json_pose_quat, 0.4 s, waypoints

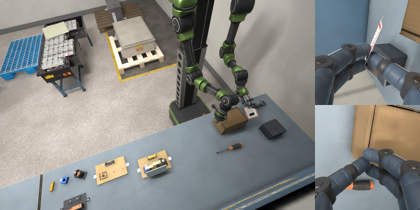R 581 -157 187, -8 33 -94, -21 92 34, 0, tips 0 -6 145, 12 4 146, -12 3 146. L 582 83 203, 92 -4 -38, -38 2 -93, 0, tips 0 7 145, 12 -4 146, -12 -6 146. Base. Camera 957 -722 1196, -56 17 -82, 38 92 -7
{"right": {"position": [0.581, -0.157, 0.187], "rotation": [0.020, 0.110, -0.979, -0.170], "gripper": 0.000, "thumb": [0.000, -0.006, 0.145], "index": [0.012, 0.004, 0.146], "middle": [-0.012, 0.003, 0.146]}, "left": {"position": [0.582, 0.083, 0.203], "rotation": [0.387, -0.573, 0.601, -0.400], "gripper": 0.000, "thumb": [0.000, 0.007, 0.145], "index": [0.012, -0.004, 0.146], "middle": [-0.012, -0.006, 0.146]}, "base": [0.000, 0.000, 0.000]}

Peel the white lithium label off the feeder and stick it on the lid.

{"right": {"thumb": [0.000, -0.004, 0.144], "index": [0.012, 0.002, 0.145], "middle": [-0.012, 0.002, 0.146]}, "left": {"position": [0.547, -0.019, 0.178], "rotation": [0.379, -0.578, 0.605, -0.394], "thumb": [0.000, 0.002, 0.142], "index": [0.012, 0.001, 0.144], "middle": [-0.012, -0.002, 0.144]}}
